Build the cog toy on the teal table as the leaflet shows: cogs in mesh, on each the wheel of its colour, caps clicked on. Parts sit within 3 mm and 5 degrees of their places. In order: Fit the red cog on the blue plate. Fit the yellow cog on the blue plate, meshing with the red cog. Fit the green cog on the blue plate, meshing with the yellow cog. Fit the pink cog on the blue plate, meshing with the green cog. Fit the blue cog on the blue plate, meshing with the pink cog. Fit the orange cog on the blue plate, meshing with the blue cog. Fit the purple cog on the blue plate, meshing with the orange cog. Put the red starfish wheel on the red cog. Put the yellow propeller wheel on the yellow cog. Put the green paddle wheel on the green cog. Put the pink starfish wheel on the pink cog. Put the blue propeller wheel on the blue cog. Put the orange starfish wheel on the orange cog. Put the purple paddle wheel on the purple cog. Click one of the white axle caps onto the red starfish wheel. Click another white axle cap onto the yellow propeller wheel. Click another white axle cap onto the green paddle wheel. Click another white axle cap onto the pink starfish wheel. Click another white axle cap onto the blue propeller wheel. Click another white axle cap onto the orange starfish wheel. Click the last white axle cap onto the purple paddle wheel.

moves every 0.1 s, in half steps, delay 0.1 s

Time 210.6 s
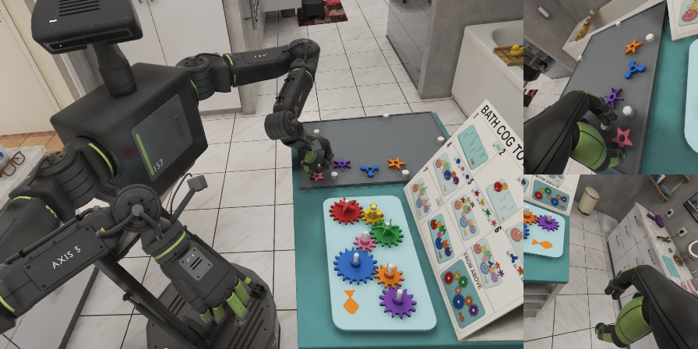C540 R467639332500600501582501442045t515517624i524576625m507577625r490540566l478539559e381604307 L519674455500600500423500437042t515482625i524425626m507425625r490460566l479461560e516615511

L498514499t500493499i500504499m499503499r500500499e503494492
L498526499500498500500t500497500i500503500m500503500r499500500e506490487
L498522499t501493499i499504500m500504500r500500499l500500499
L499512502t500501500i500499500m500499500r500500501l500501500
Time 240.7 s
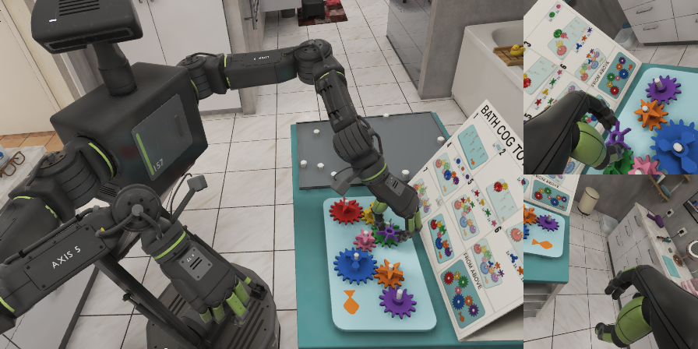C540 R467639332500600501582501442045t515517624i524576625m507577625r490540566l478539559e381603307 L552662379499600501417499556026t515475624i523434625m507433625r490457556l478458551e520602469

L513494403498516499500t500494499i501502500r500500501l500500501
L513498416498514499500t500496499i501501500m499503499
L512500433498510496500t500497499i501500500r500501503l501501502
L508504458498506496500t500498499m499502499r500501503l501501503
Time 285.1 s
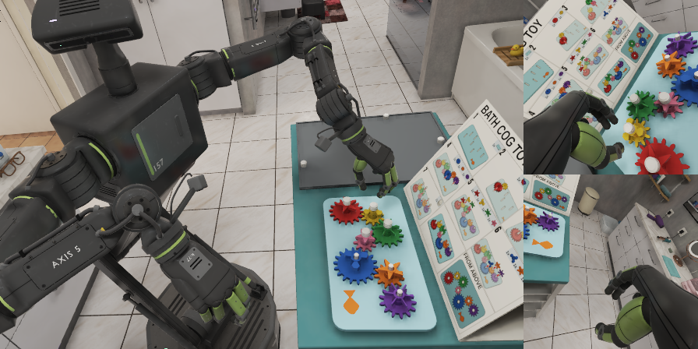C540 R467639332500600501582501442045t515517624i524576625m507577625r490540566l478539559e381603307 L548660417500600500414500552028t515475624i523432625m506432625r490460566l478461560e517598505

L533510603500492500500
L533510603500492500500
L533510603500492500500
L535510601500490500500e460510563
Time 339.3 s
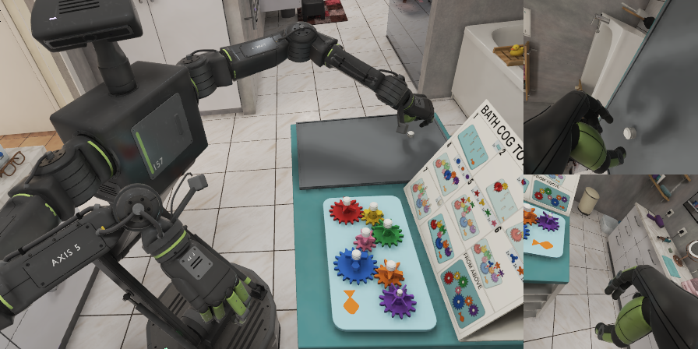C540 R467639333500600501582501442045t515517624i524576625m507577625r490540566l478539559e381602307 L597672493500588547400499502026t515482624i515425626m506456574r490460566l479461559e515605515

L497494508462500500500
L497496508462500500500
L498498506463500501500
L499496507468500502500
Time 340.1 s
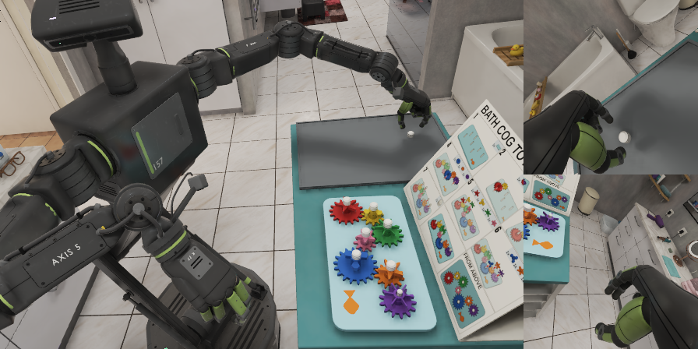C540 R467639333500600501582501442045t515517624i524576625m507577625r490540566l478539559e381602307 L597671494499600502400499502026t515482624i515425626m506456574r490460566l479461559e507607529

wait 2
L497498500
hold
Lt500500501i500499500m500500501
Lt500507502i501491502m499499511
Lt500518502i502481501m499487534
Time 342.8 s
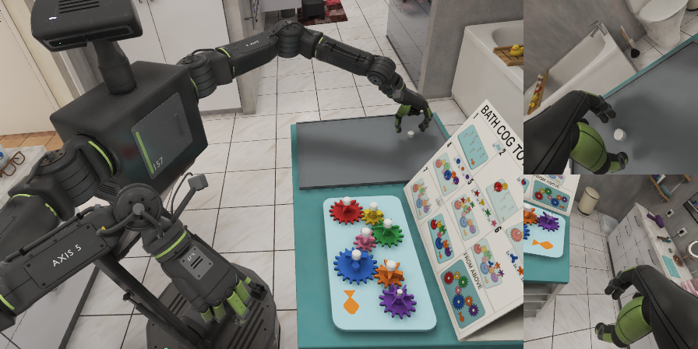C540 R467639333500600501582501442045t515517624i524576625m507577625r490540566l478539559e381603307 L596674494500600499400500496052t515487624i523420625m506420625r490460565l479461559e506607530

L497520500t500490500i500512500m500511500r500500501l500500501
L499522502t500488500i500512500m500512500
L500512500t500489500i500512500m500512500
L498502499t500490500i500512500m500511500
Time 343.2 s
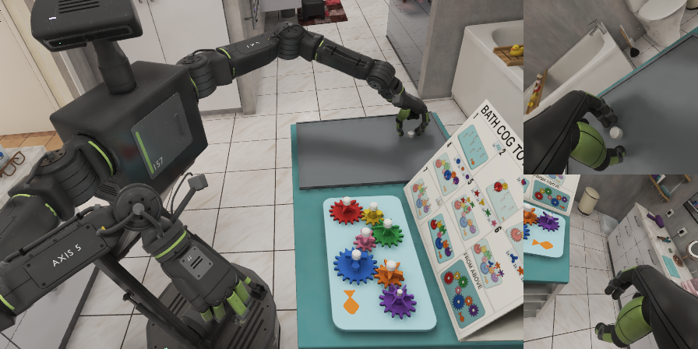C540 R467639333500600501582501442045t515517624i524576625m507577625r490540566l478539559e381603307 L596678494500600499400500496032t515478624i523431625m506430625r490460566l479461560e507608529

Lt500490500i500507500m500510500
Lt500491500i500506500m500505500
Lt500496500i500503500m500503500
L497490500t500498499i500502499m500502499
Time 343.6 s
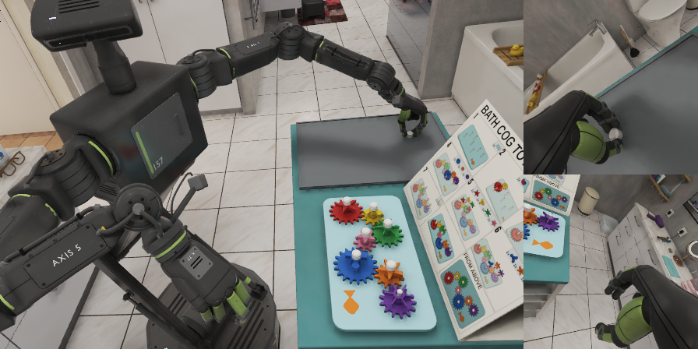C540 R467639333500600501582501442045t515517624i524576625m507577625r490540566l478539559e381603307 L596678494500600499400500496014t515468625i524439626m506439625r490460566l479461560e507609529

L497480500t501492497i499504498m500505498r500500498l500500498
L498458496t501486495i499506498m500507497r500500497l501500497
L496436492t501485495i499506498m500507497r500500497
L490420474502504501500i499508498m500508497r500500497l501499497
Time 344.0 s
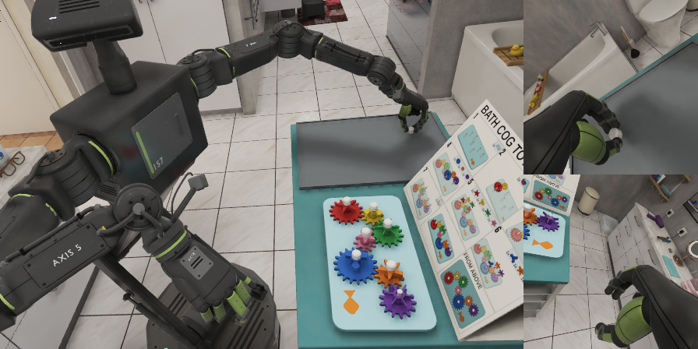C540 R467639333500600501582501442045t515517624i524576625m507577625r490540566l478539559e381603307 L596672493500600499400500496011t515467624i524440625m506440625r490460564l479461558e506607530

L483414454502508501500r500500497
L474428426500512500500r500500497l500500498e507474488
L468450408500514500500r500500497l500500498e509478482
L465474399500516500500e518484471
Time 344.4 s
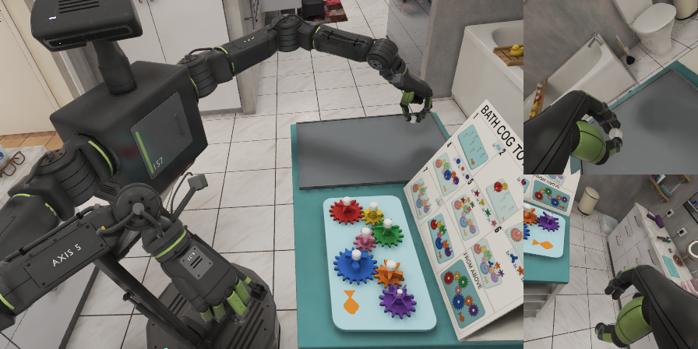C540 R467639333500600501582501442045t515517624i524576625m507577625r490540566l478539559e381603307 L592657481500600500400500503011t515467624i524441625m507441625r490460561l479460555e506603529

L462490396500516500500r500499497l500499498
L462496393500518500500
L462500396500518500500
L462498393500518500500r499499499l500499499
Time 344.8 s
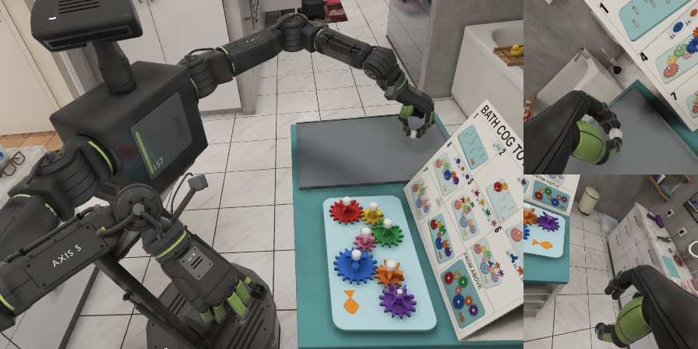C540 R467639332500600501582501442045t515517624i524576625m507577625r490540566l478539559e381603307 L585655459500600500401500515011t515467624i524441625m507441625r490459558l479459552e510600523

L462498393500518500500e526490441
L463498395500518500500e524486437
L463498395498516499500r500499499l500499499
L461498395498516499500
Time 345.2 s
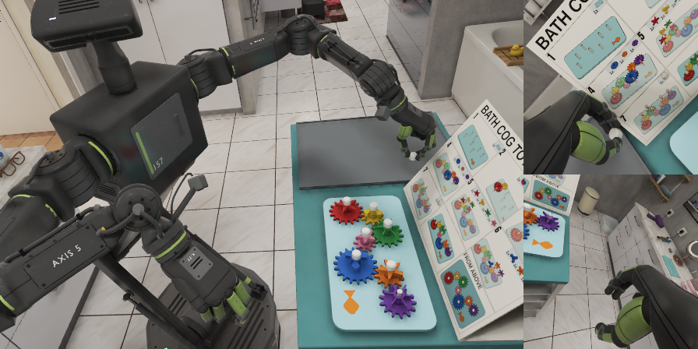C540 R467639332500600501582501442045t515517624i524576625m507577625r490540566l478539559e381603307 L577655435500600501404500528011t515467624i524441625m507441625r490459557l478458552e516599511

L462498396500518500500
L464498397500518500500e515496423
L462500396499516502500e510494423
L462498396498516499500e506498421
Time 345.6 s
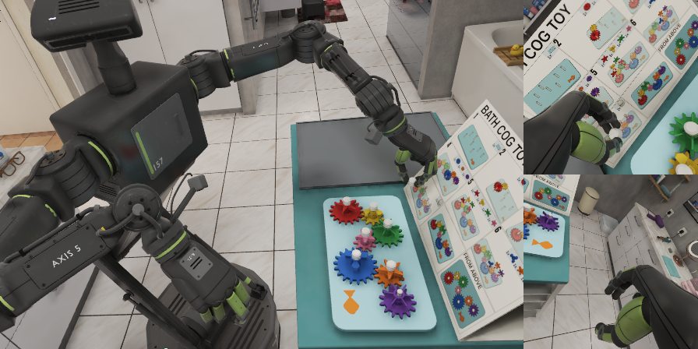C540 R467639332500600501582501442045t515517624i524576625m507577625r490540566l478539559e381603307 L570655412500600501408500540011t515467624i524441625m507441625r490458556l478458551e520598496

L464498397498518499500e504504414
L465498396500518500500e498506412
L462498396500518500500e494508408
L462498396498516499500e487506410
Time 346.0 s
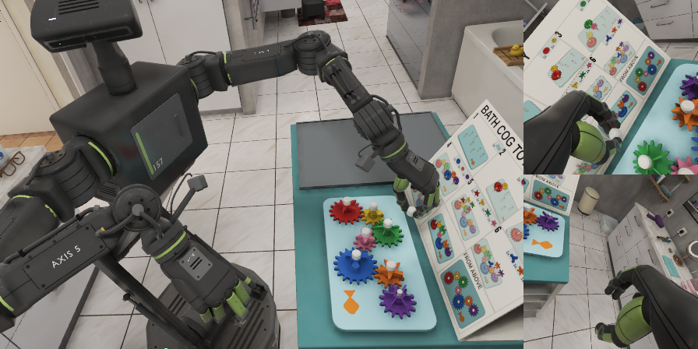C540 R467639332500600501582501442045t515517624i524576625m507577625r490540566l478539559e381603307 L563655389500600501414499552011t515467624i524441625m507441625r490458556l478458551e521598478

L462498396498516499500e481508408
L464500400498518499500e476514407
L465502399498518499500e467516403
L468512411498514499500
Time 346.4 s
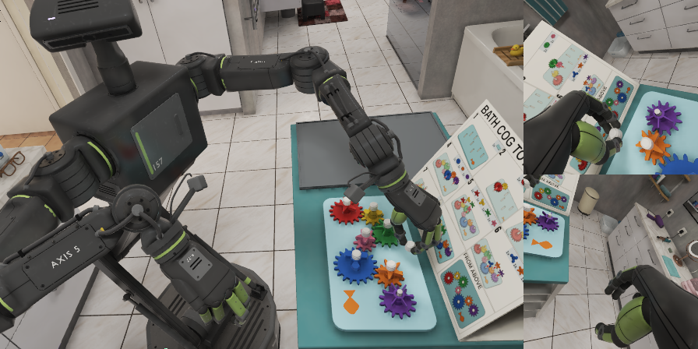C540 R467639332500600501582501442045t515517624i524576625m507577625r490540566l478539559e381603307 L555656366500600501422500562011t515467624i524441625m507441625r490458556l478458551e517600458

L472520429498512499500
L482522455498508499500
L491522480
L500512497
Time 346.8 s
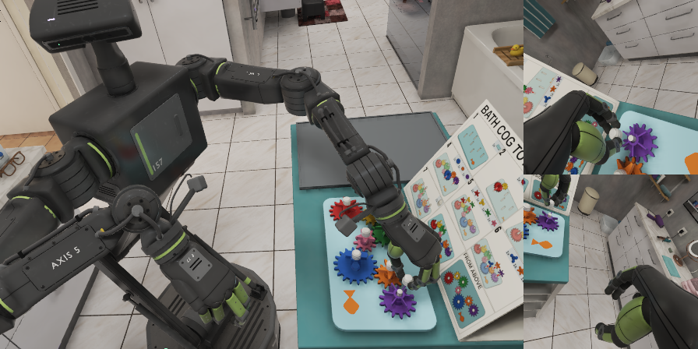C540 R467639332500600501582501442045t515517624i524576625m507577625r490540566l478539559e381603307 L550660352500600501427500568011t515467624i524441625m507441625r490458556l478458551e510605442

L500504503
hold
hold
hold
hold
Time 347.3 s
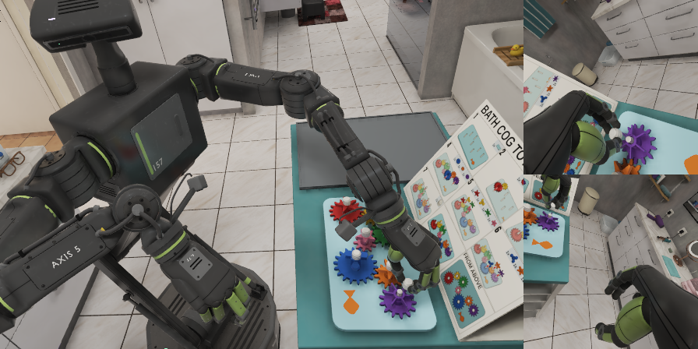C540 R467639332500600501582501442045t515517624i524576625m507577625r490540566l478539559e381603307 L550662351501600500427500568011t515467624i524441625m507441625r490458556l478458551e510606441

hold
L501498506t502487496m499508496r500499500
hold
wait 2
L492498504
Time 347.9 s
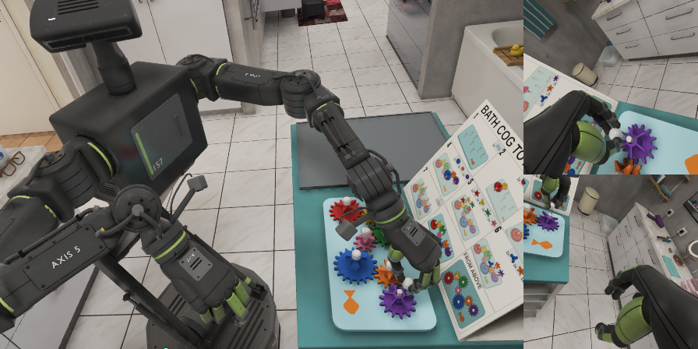C540 R467639332500600501582501442045t515517624i524576625m507577625r490540566l478539559e381603307 L551662352501600500427500568011t516467624i524441625m506441625r490457556l478458551e510606442

L486500502
L483504502
L486510502
L492516504
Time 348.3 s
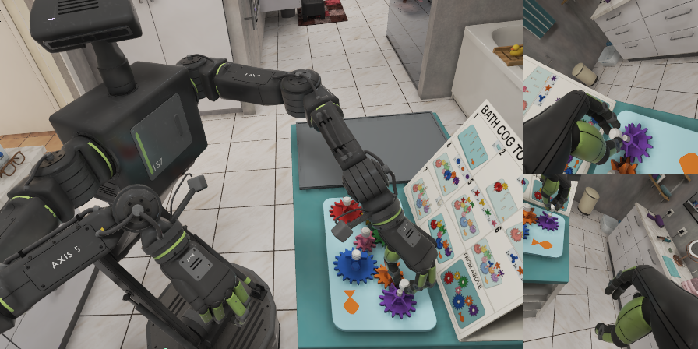C540 R467639332500600501582501442045t515517624i524576625m507577625r490540566l478539559e381603307 L548662351501600500427500568011t516467624i524441625m506441625r490457556l478458551e510606442

L496516502
L499516504
L499514504
L499510504
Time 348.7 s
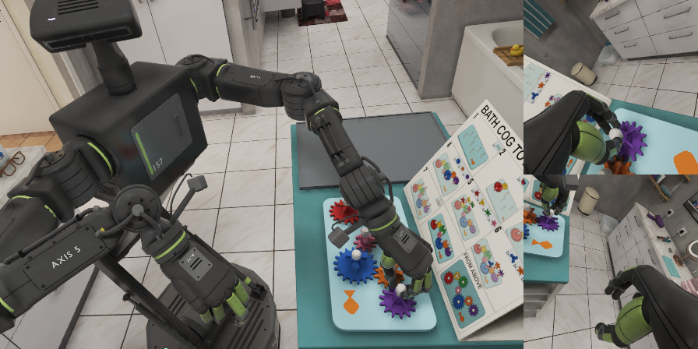C540 R467639332500600501582501442045t515517624i524576625m507577625r490540566l478539559e381603307 L548666351501600500427500568011t516467624i524441625m506441625r490457556l478458551e510608442

Lt500489497m500506498
Lt499491498i498506498m500505499
Lt500489497m500505498
Lt501483494i498509496m500508496
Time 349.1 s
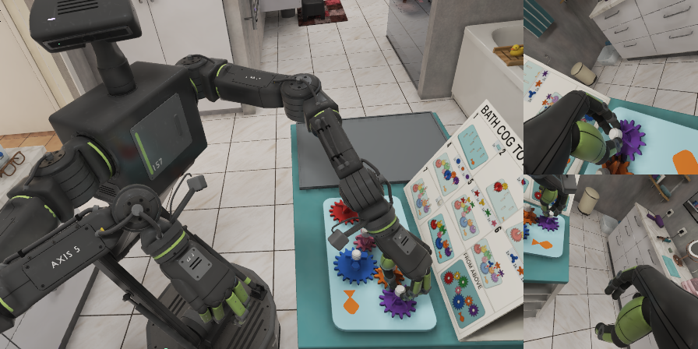C540 R467639332500600501582501442045t515517624i524576625m507577625r490540566l478539559e381603307 L548667351501600500427500568011t516468624i524441625m506441625r490457556l478458551e510609442

Lt502472488i498514494m500513493l501501501
Lt503468485i497516493m499515492
L499506504
L498510503l500500499
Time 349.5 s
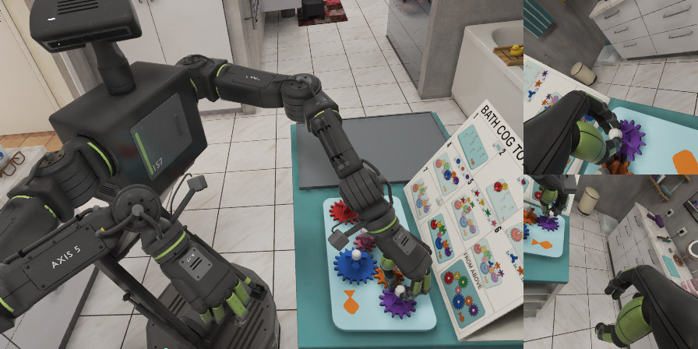C540 R467639332500600501582501442045t515517624i524576625m507577625r490540566l478539559e382603307 L547668351501600500427500568009t515466624i523442625m505442624r490457556l479459552e510609442

L499514504
L502518504
L502518504
L502514504
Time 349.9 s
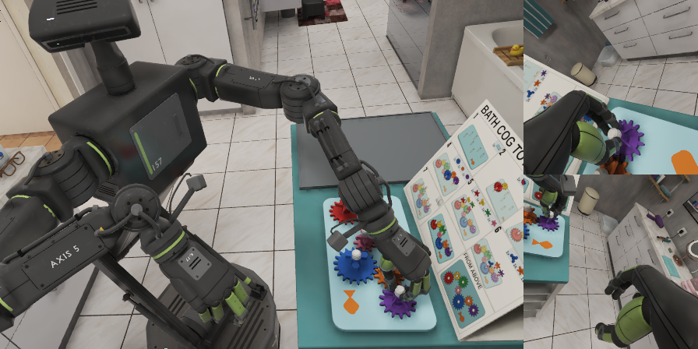C540 R466639332500600501582501442045t515517624i524576625m507577625r490540566l478539559e382603307 L547668351501600500427501568009t515466623i523442625m504443624r490457556l478458551e510610442

L502504504
L502494504
L502492504
L501494506500500500500
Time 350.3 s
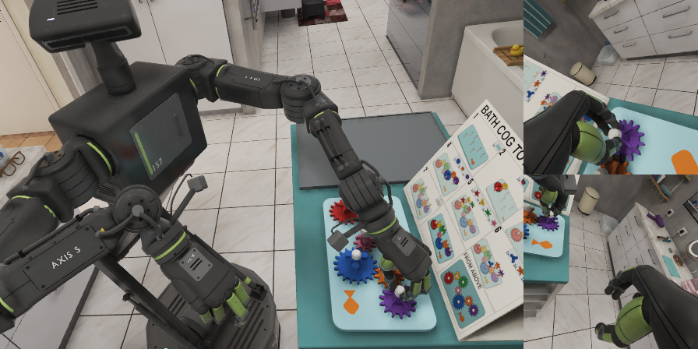C540 R467640332500600501582501442045t515517624i524576625m507577625r490540566l478539559e382603307 L547668351500600500427500568009t515466624i523442625m504443624r490457556l478458551e510609442

hold
Lt502469486i498517493
Lt501476491i498513495m501510495
L502496504t500492498i499504499m501504499
L500498503t500501500i499499500m500499500
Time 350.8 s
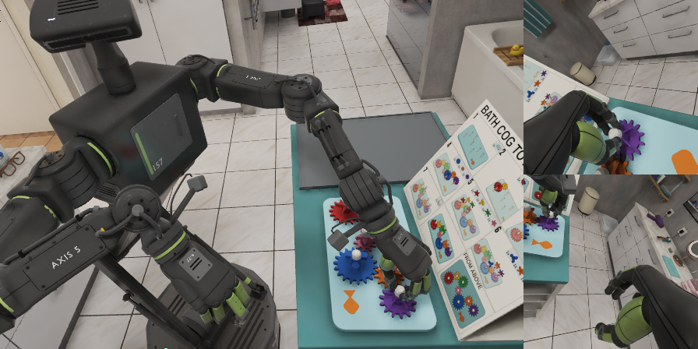C540 R467639332500600501582501442045t515517624i524576625m507577625r490540566l478539559e382603307 L547668351500600500427500568009t515466624i523442625m505442624r490457556l478458551e510609442

Lt500503500i500497500m499497500
Lt500504500i499495500m499495500
Lt500516500i500482500m500482500r500501502l500501504
L499496504i500483500m501484501r500502506l500501503
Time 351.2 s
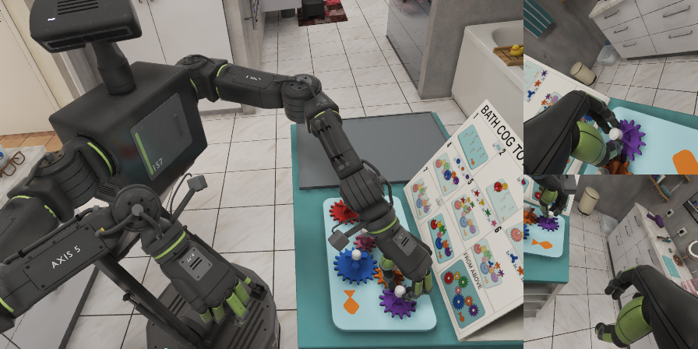C540 R467639332500600501582501442045t515517624i524576625m507577625r490540566l478539559e382603307 L548668351500600500427500568019t515471624i523437625m504438625r490457556l478459551e510609442

L498488503t500510500i501490500m502489500r500501504l501502505
L498478506l500500503e502484501
L495464522r500500502l500500503e512474517
L493452541500498500500t500499500l500500503e522466540
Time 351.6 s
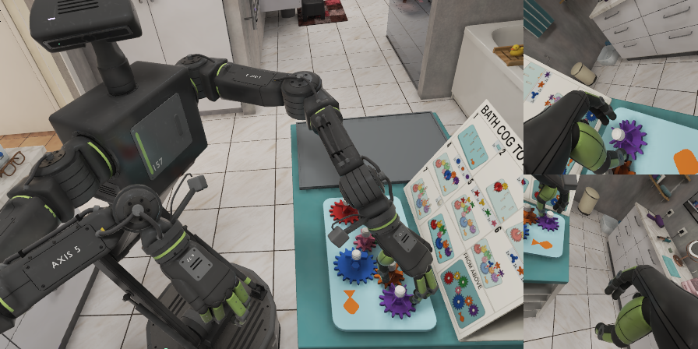C540 R467639332500600501582501442045t515517624i524576625m507577625r490540566l478539559e381603307 L547665352500600500427500568046t515484624i523423625m506423625r490459561l478460556e511608443

L489448565r500500502l500500502e530460565
L485446583500496500500r500500502e531454583
L484452594500496503500r500500502l501500501
L483454596500496503500
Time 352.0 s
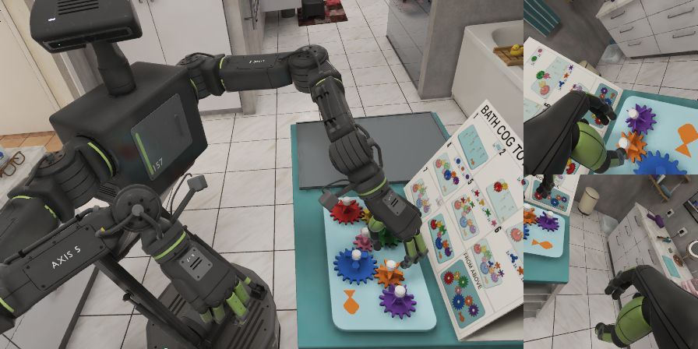C540 R467639332500600501582501442045t515517624i524576625m507577625r490540566l478539559e381603307 L545654366501600500425501566045t515483624i524423625m506423625r490459564l478460558e517599457

L483454599r500501501
L482456600502496501500r500501501l500501501
L483458599r500501501e502474591
L484460594500496503500e496476589
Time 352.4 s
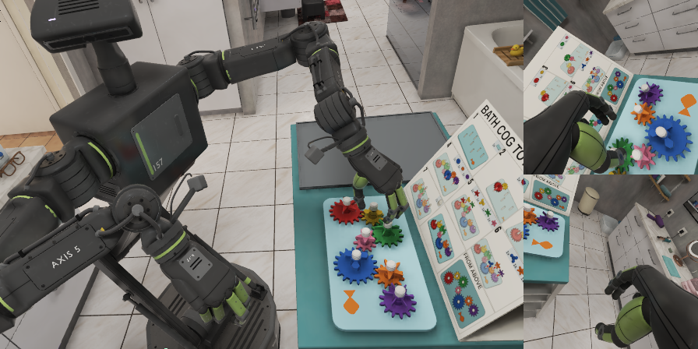C540 R467639332500600501582501442045t515517624i524576625m507577625r490540566l478539559e381603307 L541645387501600500423501564045t515483624i524423625m506423625r490460565l479461560e520593478

L487468584e492482578
L488476570502498501500
L490488548502498501500
L493496528
